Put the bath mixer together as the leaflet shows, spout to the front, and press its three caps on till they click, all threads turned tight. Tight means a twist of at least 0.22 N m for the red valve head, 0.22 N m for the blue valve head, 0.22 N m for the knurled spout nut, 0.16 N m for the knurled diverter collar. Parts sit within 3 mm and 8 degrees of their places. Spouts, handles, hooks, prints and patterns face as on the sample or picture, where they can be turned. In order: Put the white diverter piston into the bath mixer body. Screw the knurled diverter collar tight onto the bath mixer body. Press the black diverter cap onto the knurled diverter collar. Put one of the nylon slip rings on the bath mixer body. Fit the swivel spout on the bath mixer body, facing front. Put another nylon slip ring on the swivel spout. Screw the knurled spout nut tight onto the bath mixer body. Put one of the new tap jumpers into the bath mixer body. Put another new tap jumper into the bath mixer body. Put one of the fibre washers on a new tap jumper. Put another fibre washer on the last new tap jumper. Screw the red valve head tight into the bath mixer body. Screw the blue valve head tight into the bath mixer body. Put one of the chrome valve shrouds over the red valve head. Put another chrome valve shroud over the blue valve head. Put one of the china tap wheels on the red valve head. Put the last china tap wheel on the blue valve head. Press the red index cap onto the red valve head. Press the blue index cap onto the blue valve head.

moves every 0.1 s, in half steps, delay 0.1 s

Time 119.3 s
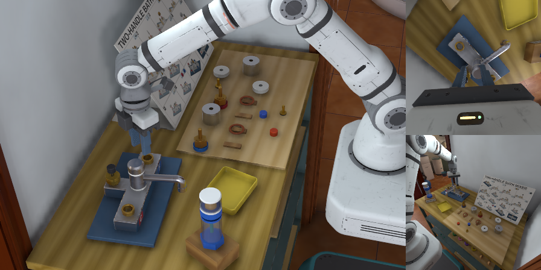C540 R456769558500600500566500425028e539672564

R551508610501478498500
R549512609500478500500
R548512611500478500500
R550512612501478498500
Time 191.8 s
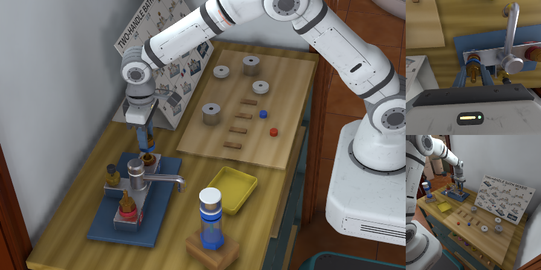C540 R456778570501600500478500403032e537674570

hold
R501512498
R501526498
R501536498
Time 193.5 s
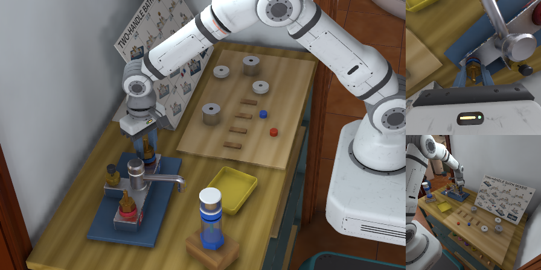C540 R456786570500600500422500437032e534677570

R500504500499610502500
R500504500499612502500
R500504500499612502500
R500504500499612502500
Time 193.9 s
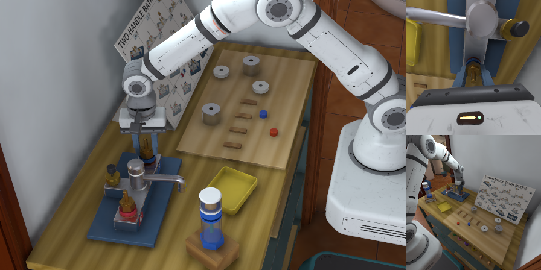C540 R456786570500600500400500510032e534677570

R500504500499612502500
R500504500499612502500
R500504500499612502500
R500504500499610502500
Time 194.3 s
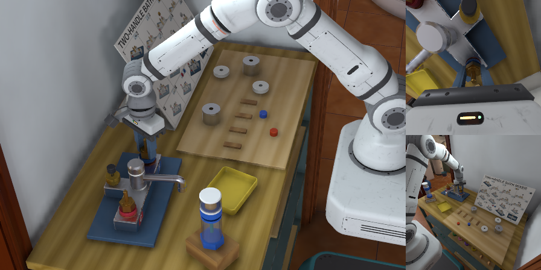C540 R456786570500600500437500577032e534677570

R500504500500610500500
R500504500500612500500
R502502501499612502500
R502502501499612502500
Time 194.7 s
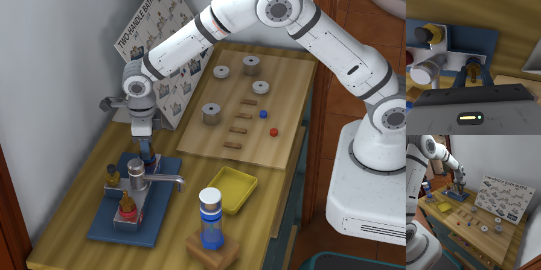C540 R456787570500600500509500600032e534677570

R502502501499612502500
R502502501500610500500
R502502501499610502500
R502502501499610502500
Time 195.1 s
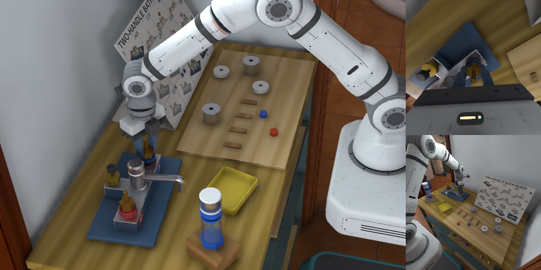C540 R456787570500600500577500564032e534677570

R502502501499612502500
R502502501499612502500
R502502501499610502500
R502502501499610502500
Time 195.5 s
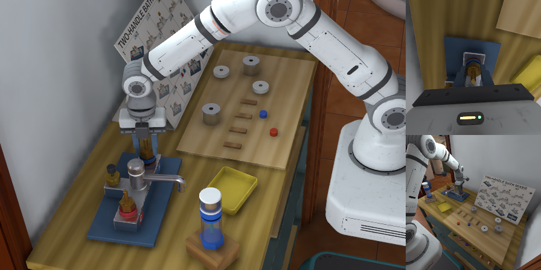C540 R456787570500600500600500491032e534677570

R502502501499610502500
R502502501499610502500
R502502501499610502500
R502502501499604502500
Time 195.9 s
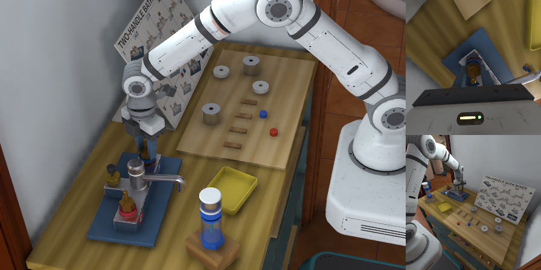C540 R456787570500600500565500424032e534677570

R502502501500568500500
R502500501500528500500
hold
hold
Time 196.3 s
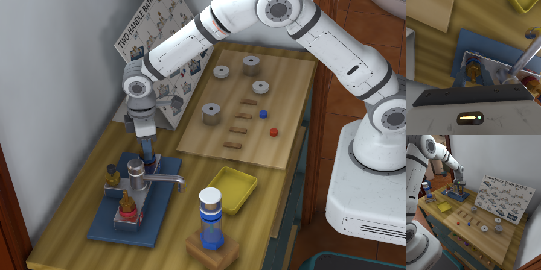C540 R456787570500600500520500402032e534677570

R502502501500500500513
hold
hold
R500500500
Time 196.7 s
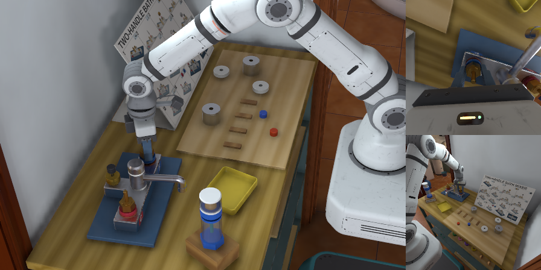C540 R456787570500600500520500402040e534677570

R500498500500492500500
R500498500500454500500
R500498500500414500500
R500498500500392500500
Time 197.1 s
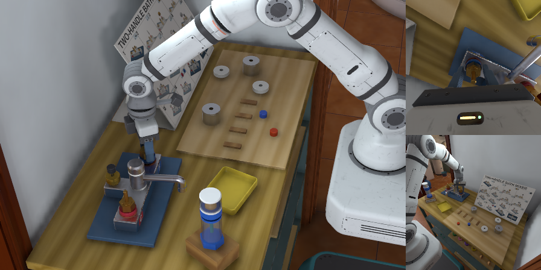C540 R456787570500600500540500408045e534677570

R501498498500388500500
R500500500500386500500
R500500500500386500500
R500500500500388500500
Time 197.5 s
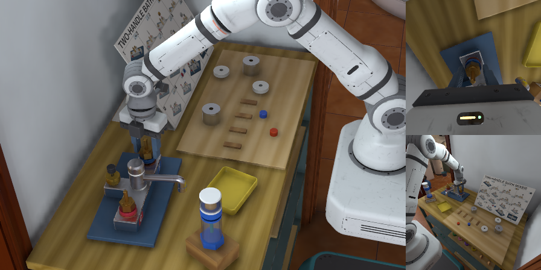C540 R456787570500600500594500465045e534677570

R500500500500388500500
R500500500500386500500
R500500500500386500500
R500500500500386500500
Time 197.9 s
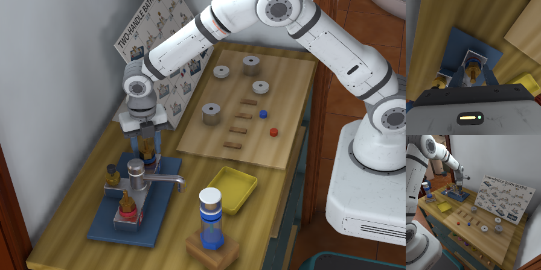C540 R456787570500600500590500543045e534677570

R500498500502386501500
R500498500502388501500
R501500498501388498500
R500500500501386498500
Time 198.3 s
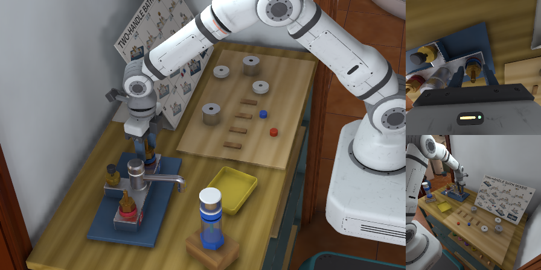C540 R456787570500600500532500595045e534677570

R500500500500386500500
R502498501500386500500
R502500501500388500500
R500500500502388501500
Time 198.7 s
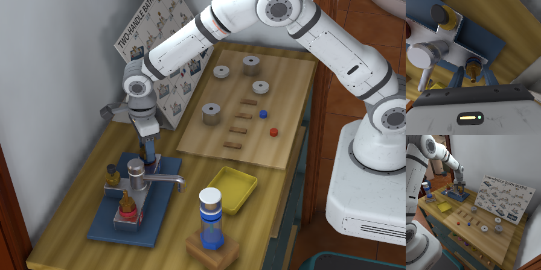C540 R456787570500600500453500588045e534677570

R500500500502386501500
R501498498500386500500
R500500500501386498500
R500500500500388500500
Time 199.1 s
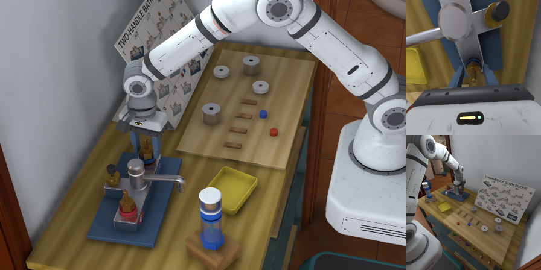C540 R456787570500600500404500528045e534677570

R500500500500386500500
R500498500500386500500
R500500500500394500500
R500500500500432500500
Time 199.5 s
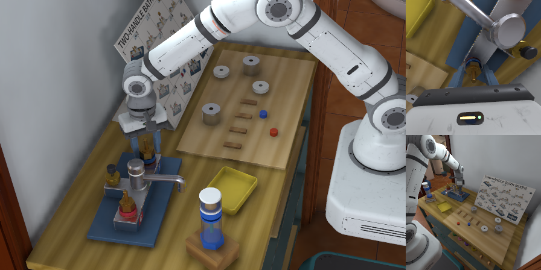C540 R456787570500600500413500450045e534677570

hold
hold
R500500500500500500500
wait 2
R500498500500500500475
hold
